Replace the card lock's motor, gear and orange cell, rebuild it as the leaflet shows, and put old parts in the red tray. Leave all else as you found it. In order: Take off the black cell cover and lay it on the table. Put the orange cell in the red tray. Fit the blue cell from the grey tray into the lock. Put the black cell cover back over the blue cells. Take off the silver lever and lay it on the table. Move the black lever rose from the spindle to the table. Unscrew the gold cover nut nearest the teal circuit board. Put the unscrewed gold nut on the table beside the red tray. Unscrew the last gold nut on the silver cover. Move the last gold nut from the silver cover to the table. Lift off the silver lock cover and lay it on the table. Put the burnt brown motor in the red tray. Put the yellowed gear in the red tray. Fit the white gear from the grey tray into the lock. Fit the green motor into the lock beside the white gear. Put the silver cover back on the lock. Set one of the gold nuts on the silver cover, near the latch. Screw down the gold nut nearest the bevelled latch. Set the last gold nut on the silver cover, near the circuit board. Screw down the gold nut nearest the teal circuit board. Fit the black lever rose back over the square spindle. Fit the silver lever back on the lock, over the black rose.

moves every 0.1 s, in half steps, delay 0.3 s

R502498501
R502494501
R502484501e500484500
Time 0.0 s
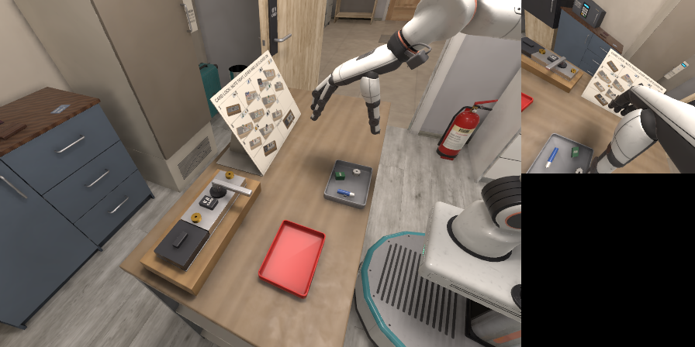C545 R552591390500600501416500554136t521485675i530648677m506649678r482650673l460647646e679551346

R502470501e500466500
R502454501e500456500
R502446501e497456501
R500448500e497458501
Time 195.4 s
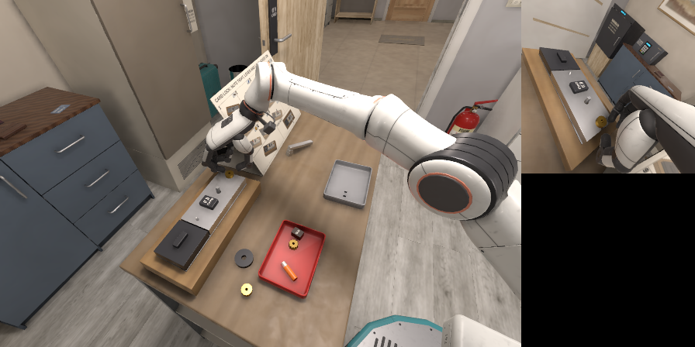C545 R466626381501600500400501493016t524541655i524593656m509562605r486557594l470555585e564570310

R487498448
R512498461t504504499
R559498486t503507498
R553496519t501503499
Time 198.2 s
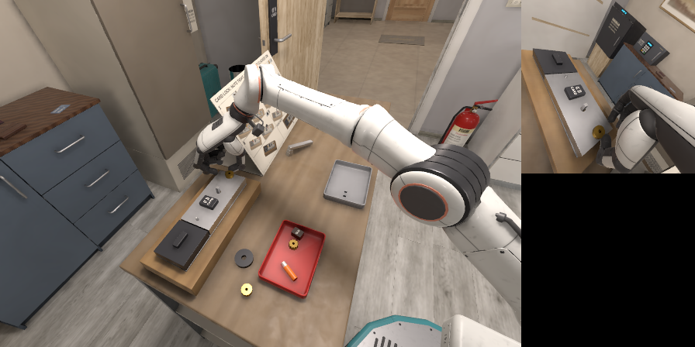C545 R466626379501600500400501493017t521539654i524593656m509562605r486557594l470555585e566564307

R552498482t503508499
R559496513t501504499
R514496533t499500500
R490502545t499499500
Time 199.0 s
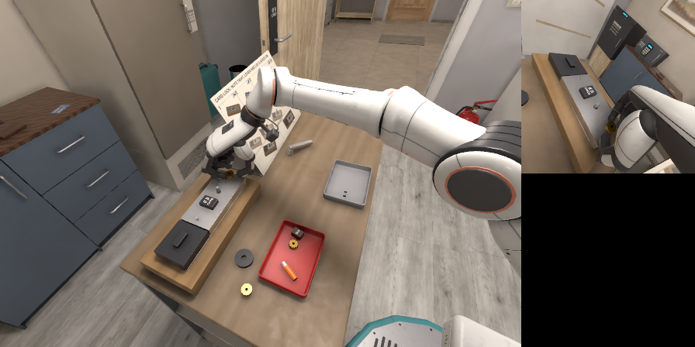C545 R473626379501600500400501493017t525540655i524595657m509562605r486557594l470555585e570560306

hold
hold
R480498499
R446498494
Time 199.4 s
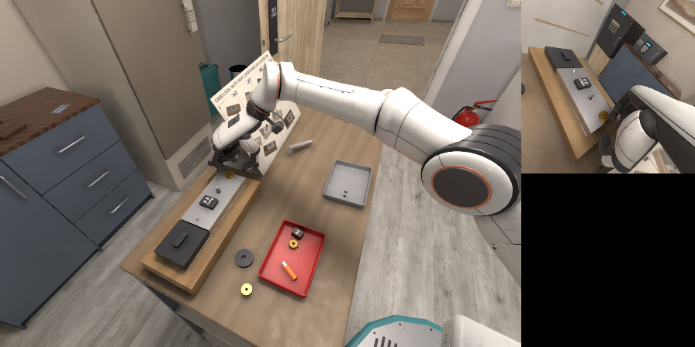C545 R475626382501600500400501493016t525540655i524593656m509562605r486557594l470555585e570560307

R431500489
R468500479
R516496470
R520494458
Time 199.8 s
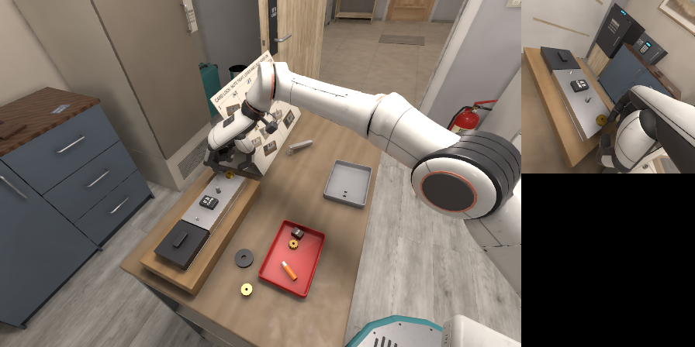C545 R467626381501600500400501493016t525540655i524593656m509562605r486557594l470555585e564570310

R491496448
R501498455t504503499
R548498478t503508498
R561496509t501506498
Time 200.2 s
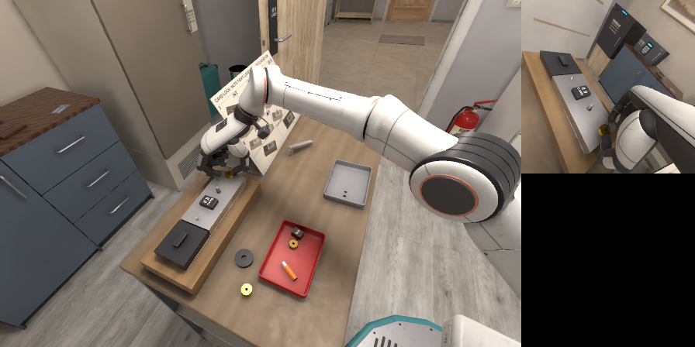C545 R468626375501600500400501493020t522536656i524593656m509562605r486557594l470555585e567559304

R517496532t500501500
R491500543t499499500
R510500553
R506498540
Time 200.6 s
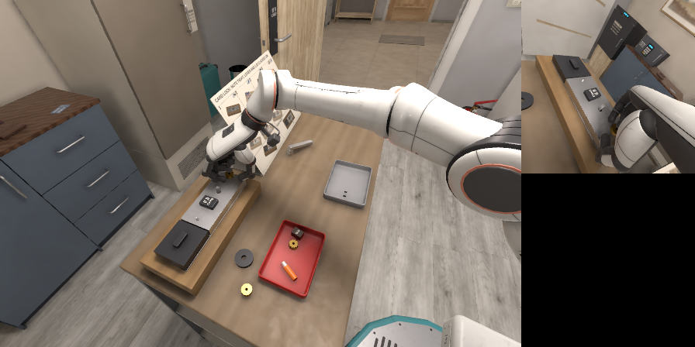C545 R474626372500600500400500493015t525542654i525594657m509562605r486557594l470555585e571554302

R468498517
R435500495
R463500480
R511498470502500501500
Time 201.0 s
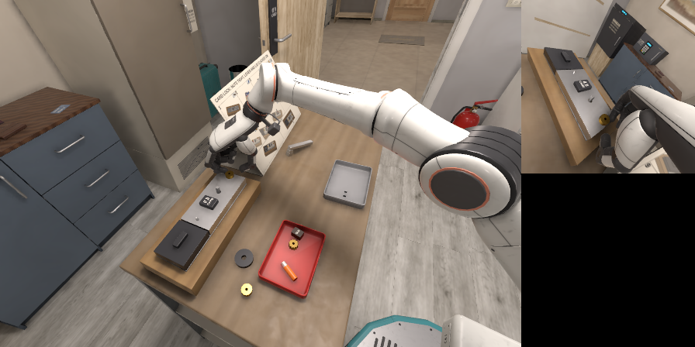C545 R470626382501600500400500493016t524540654i524593656m509562605r486557594l470555585e567565309

R521492459
R496496448
R497498453t504503500
R543498475t504508499
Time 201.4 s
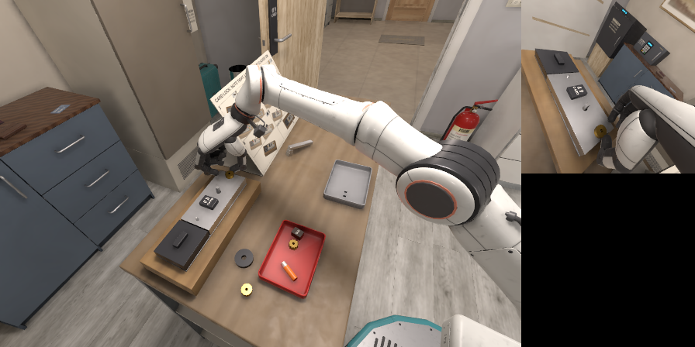C545 R468626377501600500400501493018t522538655i524593656m509562605r486557594l470555585e567561306

R562496506t502507499
R525496529t500501500
R491500543t499499500
R505500555
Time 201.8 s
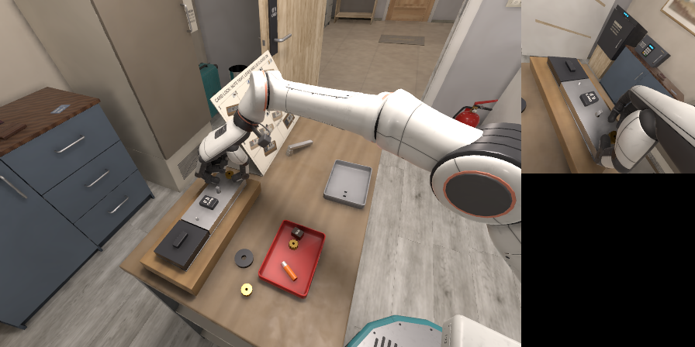C545 R472626371501600501400501493015t525541655i524593656m509562605r486557594l470555585e572552300

R509500543
R473496517t499499500
R437498496
R457500479
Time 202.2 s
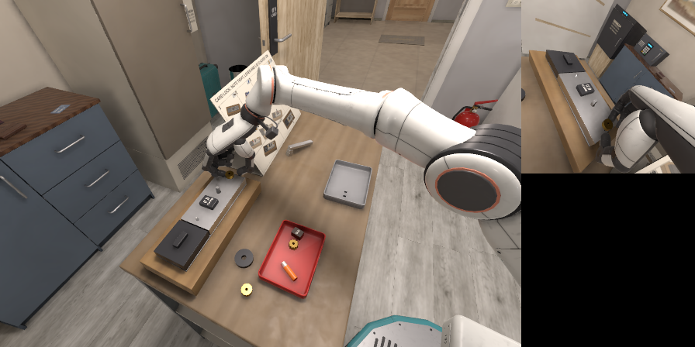C545 R473626380501600500400501493016t525541655i524595657m509562605r486557594l470555585e569561307

R504500471
R522494462t502501500
R499496450
R494498452t504503499
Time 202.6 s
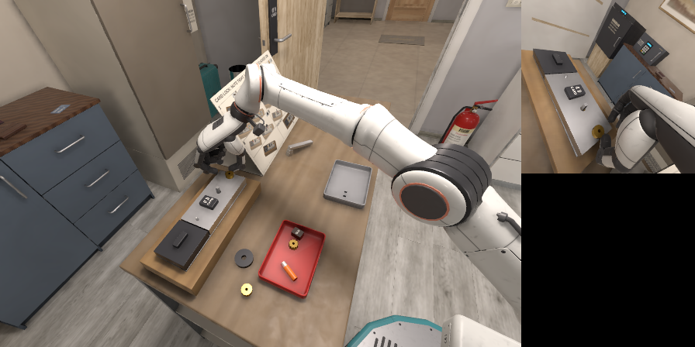C545 R465626380501600500400501493017t522540655i524593656m509562605r486557594l470555585e565565308

R537498472t504507498
R562496503t502507498
R528496528t500501500
R492500541
